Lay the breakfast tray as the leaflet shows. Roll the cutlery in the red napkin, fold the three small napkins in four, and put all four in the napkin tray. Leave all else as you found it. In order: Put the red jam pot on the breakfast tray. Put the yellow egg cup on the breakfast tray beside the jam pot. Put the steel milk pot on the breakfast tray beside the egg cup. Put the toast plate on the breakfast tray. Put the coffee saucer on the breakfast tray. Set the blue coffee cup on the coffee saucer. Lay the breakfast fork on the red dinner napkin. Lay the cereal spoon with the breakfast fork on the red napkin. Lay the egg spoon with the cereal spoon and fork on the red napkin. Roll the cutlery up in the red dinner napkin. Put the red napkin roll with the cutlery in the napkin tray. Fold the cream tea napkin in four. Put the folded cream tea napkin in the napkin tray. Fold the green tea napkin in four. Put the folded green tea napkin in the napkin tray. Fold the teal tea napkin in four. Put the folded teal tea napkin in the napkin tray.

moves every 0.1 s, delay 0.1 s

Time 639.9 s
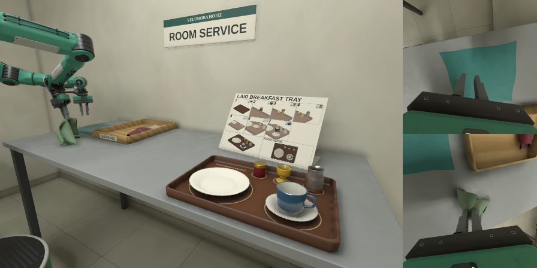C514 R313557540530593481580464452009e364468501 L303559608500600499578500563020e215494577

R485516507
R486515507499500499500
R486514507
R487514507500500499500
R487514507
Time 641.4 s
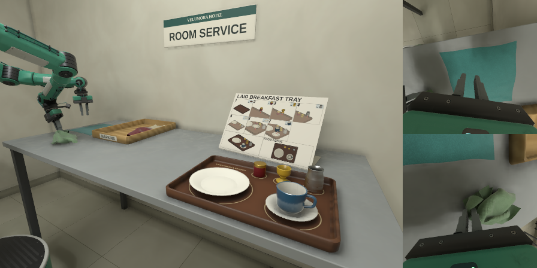C514 R292578552535591479578459453009e336484512 L303559608500600499578500563020e215494577

R490505505
R494502502
R498500500
hold
hold
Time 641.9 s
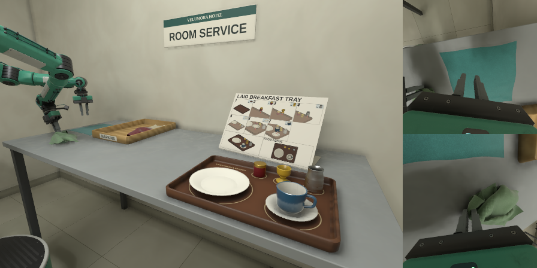C514 R288580555535591479578459453009e333485513 L303559608500600499578500563020e215494577

hold
hold
R501499498
R502500498
hold
hold
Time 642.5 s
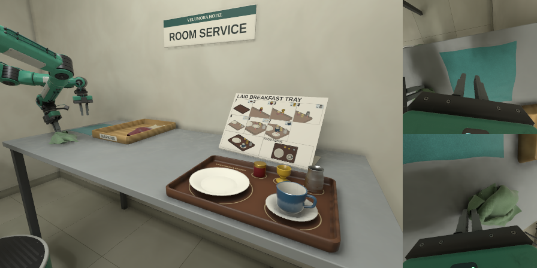C514 R289580554535591479578459453009e333485513 L303559608500600499578500563020e215494577

hold
R500499499500500500514
hold
hold
hold
hold
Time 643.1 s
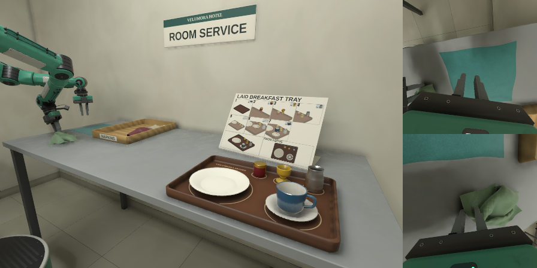C514 R289580554535591479578459453023e333485513 L303559608500600499578500563020e215494577

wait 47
R498494499
R497489500
R496486501
R497487500
R498487498501500502500
R501486495502500504500
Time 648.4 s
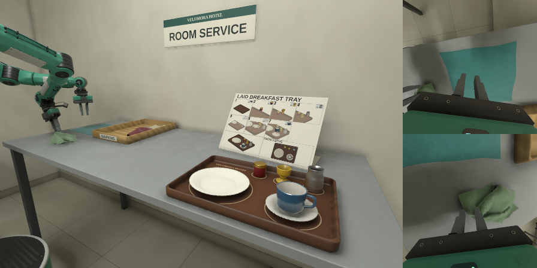C514 R287575555535591479578459453023e334482514 L303559608500600499578500563020e215494577

R503485491503500506500
R504484489504500507503
R505484488505500507500
R506485487505500507500
R507487486504500507500
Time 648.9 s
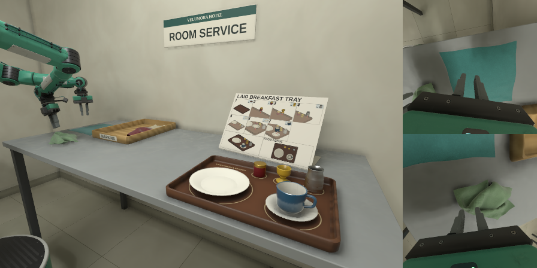C514 R289567550524596486582472450026e348477509 L303559608500600499578500563020e215494577

R509488486503500507500
R512489483503500506500
R514491481503500505503
R516492479502500504500
R517493479502500504500
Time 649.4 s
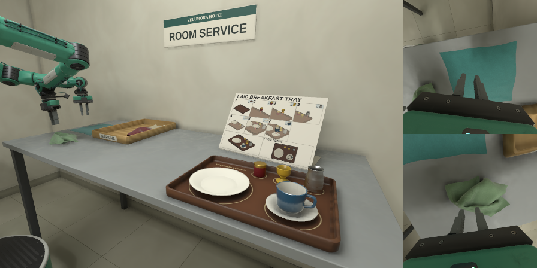C514 R295562542514599492585484449029e363473500 L303559608500600499578500563020e215494577

R518494478502500504500
R518495478503500505500
R518494478503500505500
R518494479502500504500
R517494480502500504500
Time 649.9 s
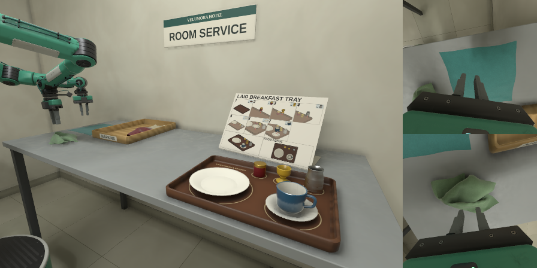C514 R304559531506600497586494449029e377471487 L303559608500600499578500563020e215494577

R515495481502500504500
R512496485502500503500
R509497489501500502500
R504498494
R501498497
